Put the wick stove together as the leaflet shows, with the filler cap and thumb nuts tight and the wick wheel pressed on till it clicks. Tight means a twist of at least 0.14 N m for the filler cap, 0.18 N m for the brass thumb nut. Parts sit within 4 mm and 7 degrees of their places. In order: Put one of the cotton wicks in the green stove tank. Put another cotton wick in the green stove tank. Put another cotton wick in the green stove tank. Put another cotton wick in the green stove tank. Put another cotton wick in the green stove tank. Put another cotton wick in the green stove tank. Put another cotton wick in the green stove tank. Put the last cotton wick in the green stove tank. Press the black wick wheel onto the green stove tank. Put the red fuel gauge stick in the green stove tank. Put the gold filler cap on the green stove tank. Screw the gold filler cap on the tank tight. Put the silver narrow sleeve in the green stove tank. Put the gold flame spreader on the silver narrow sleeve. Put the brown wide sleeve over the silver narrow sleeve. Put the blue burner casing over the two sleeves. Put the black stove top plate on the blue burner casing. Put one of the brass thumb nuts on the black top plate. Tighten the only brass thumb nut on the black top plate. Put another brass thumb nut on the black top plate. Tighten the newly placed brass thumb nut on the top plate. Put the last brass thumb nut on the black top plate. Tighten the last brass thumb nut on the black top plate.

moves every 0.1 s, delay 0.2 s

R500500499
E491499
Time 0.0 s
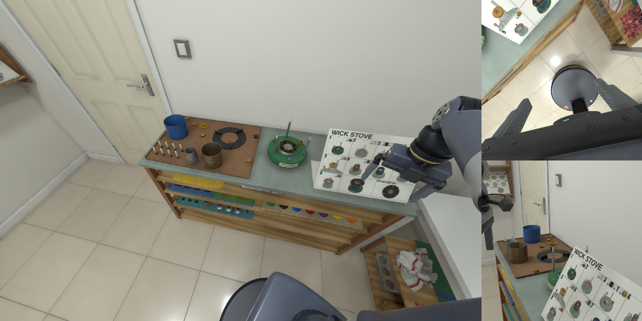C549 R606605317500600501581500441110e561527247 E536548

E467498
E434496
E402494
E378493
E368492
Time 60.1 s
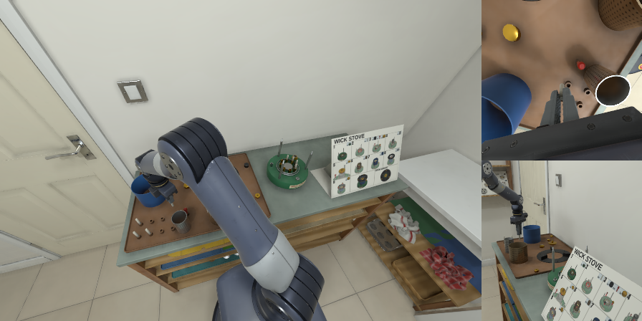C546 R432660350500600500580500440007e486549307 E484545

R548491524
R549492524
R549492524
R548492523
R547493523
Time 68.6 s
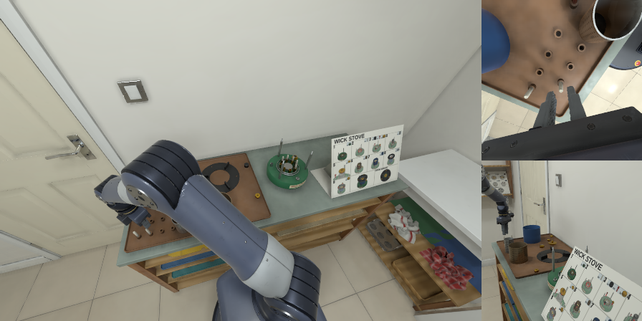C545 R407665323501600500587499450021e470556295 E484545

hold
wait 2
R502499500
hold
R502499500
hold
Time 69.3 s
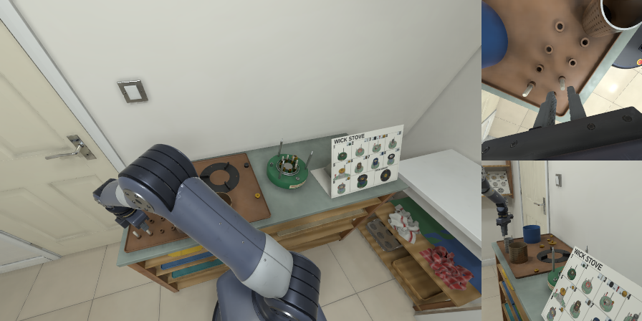C545 R406667322500600500587500450021e468558295 E484545

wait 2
R502508500
R502516500
R502518500
R501515499
R501509499
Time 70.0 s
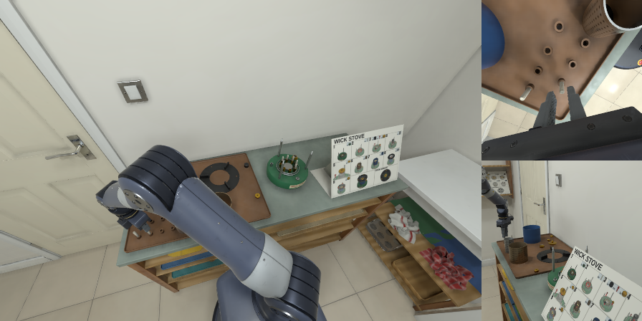C546 R406671322500600500587500450021e467559296 E484545

hold
hold
hold
R501500500500500500479
hold
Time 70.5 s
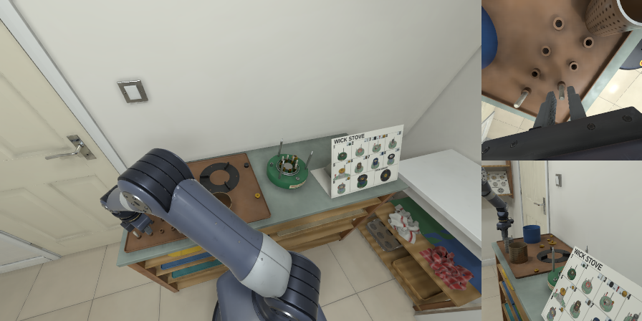C545 R406675322500600500587500450021e466561297 E484545

R501499500
hold
hold
hold
R501493500
R502481500
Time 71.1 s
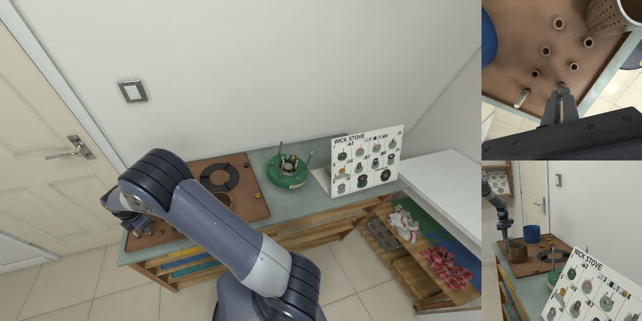C546 R406675322500600500587499450008e466561297 E484545

R508472505
R517468513
R527469521
R535473526
R540478529
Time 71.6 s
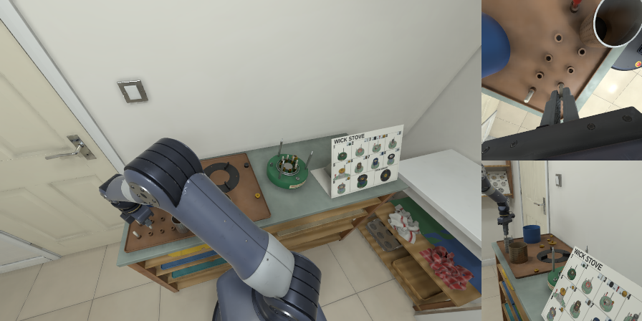C545 R411663326500600500587500450008e471555296 E484545

R542481530
R542483530
R543484529
R544486529
R544487529
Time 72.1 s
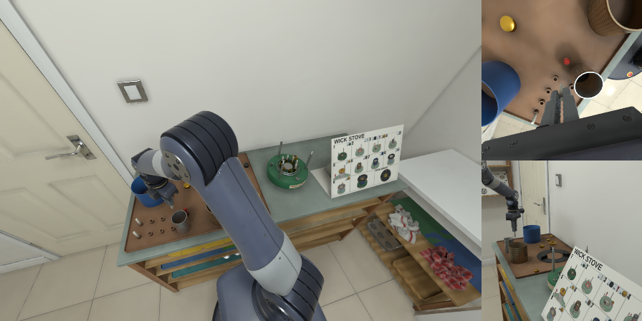C546 R435652344500600500587500450008e489544301 E484545

R545488529
R545489527
R546489527
R546490526500500500500
R546491526
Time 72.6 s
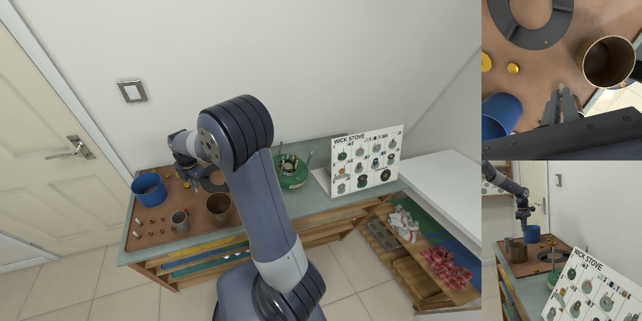C546 R457646358500600500587500451008e500540304 E484545

R547491526
R548491526
R549492525
R548493524
R548493523
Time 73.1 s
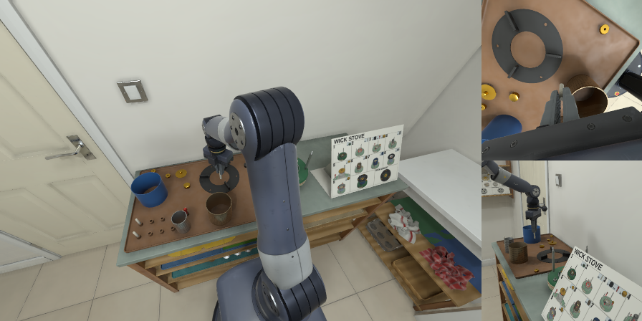C546 R482641373500600500587500451008e512538307 E484545

R550494522
R550495521
R550496520
R550496519
R551497518
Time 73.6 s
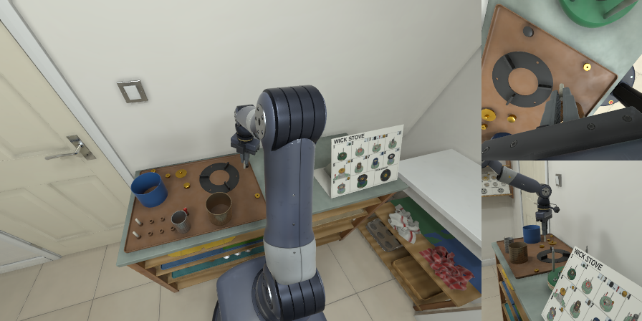C546 R509638385500600500587500451008e522538312 E484545

R552498517
R552500515
R552502513
R553504511500500500500
R553508508
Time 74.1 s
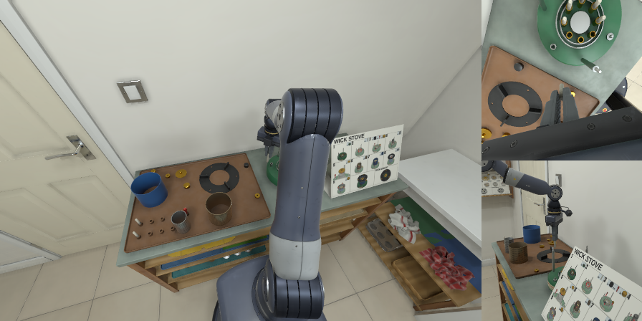C546 R536638395500600500587500451008e532541318 E484545

R548514505
R541521501
R531525499
R517527498
R507522498
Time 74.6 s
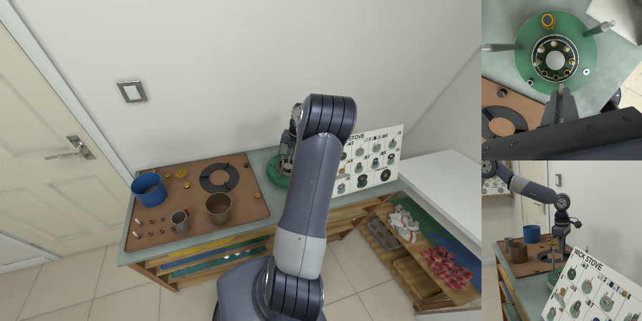C546 R562646398500600500587500451008e544547324 E484545

R501510499
hold
hold
R500499499
hold
hold
R499499499
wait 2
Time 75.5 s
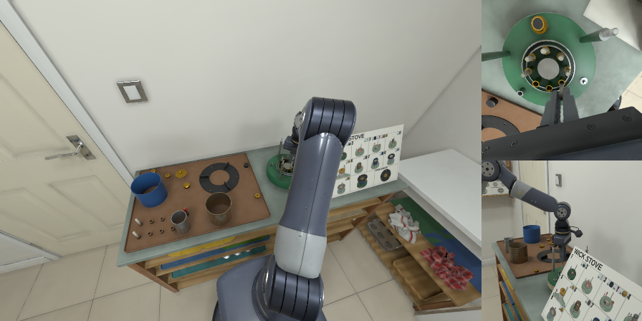C546 R565653398500600500587500451008e547551328 E484545

hold
R500505499
R500511499
R500515499
R500515499
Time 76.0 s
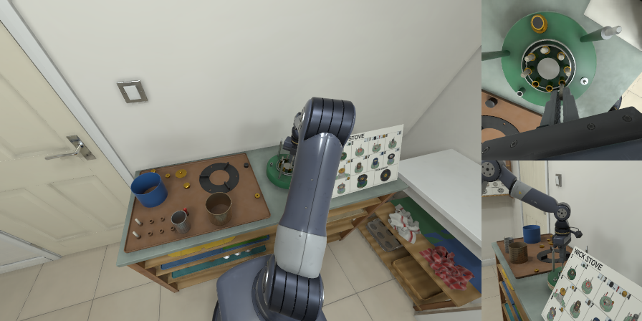C546 R565655398500600500587500451008e546551328 E484545

R500514499
R500512499
R500507499
hold
hold
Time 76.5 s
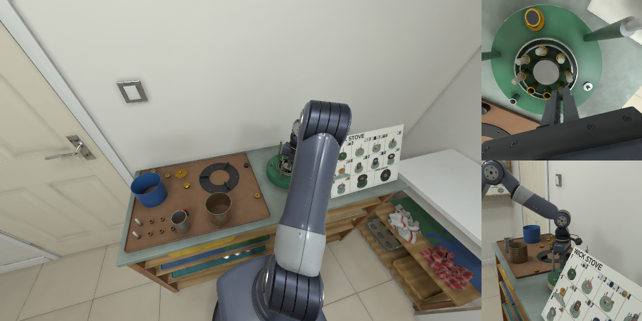C546 R565662398500600500587500451008e547554331 E484545

R500499499500500500515
R500499499500500500513
hold
hold
R500497500
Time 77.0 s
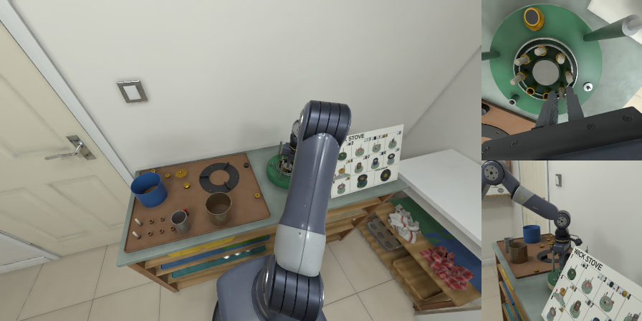C546 R565662398500600500587500451021e547554331 E484545

R500487500
R499475499
R496463497500499500500
R491456496500498500500
R480457492500496500500
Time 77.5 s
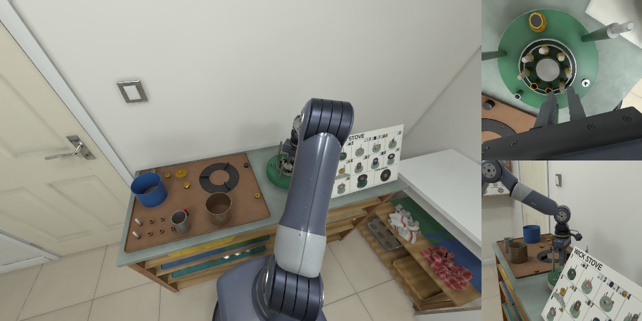C546 R564655398500600500587500451021e547552329 E484545

R469464487499495500500
R459472484499495500500
R454480482500495500500
R453488481500494500500
R450492481500494501500
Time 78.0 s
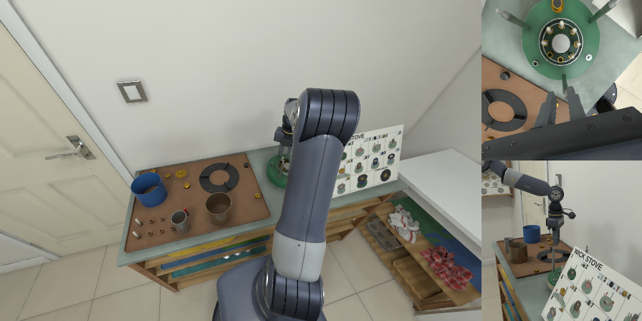C546 R549636392501600500591499458021e539542317 E484545

R449496481500494501500
R450498481500494500500
R450500480500493500500
R450502480500493501500
R451503481500493501500
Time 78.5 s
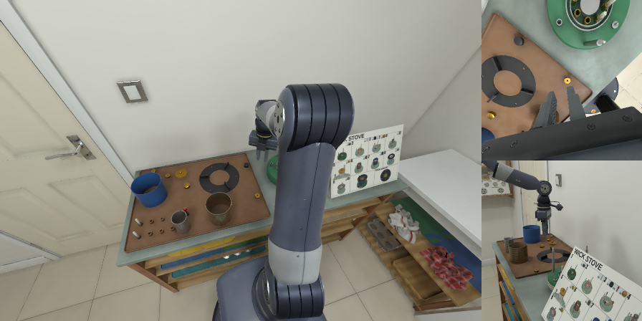C546 R519633381501600500595499470021e527535306 E484545

R450504482500493500500
R450506481499494500500
R451507481499494501500
R450507481500493501500
R450507481500493501500
